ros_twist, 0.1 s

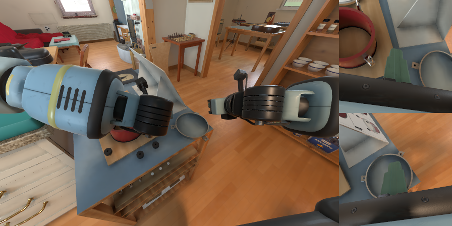R 544 -224 164, 77 5 -64, 6 -100 -1, 0. L 543 12 158, 75 6 -65, 7 -100 0, 0. Base. Head -8 44. Camera 220 -10 456, 72 -10 -69, -13 -99 0

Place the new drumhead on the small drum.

right_twist: {linear: {x: 0.000, y: 0.000, z: 0.000}, angular: {x: 0.00, y: 0.00, z: 0.00}}
right_gripper: {position: 0.000}
left_twist: {linear: {x: 0.000, y: 0.000, z: 0.000}, angular: {x: 0.00, y: 0.00, z: 0.00}}
left_gripper: {position: 0.000}
cmd_vel: {linear: {x: -0.019, y: 0.036}, angular: {z: 0.00}}
head: {pan: 0.00, tilt: 0.00}
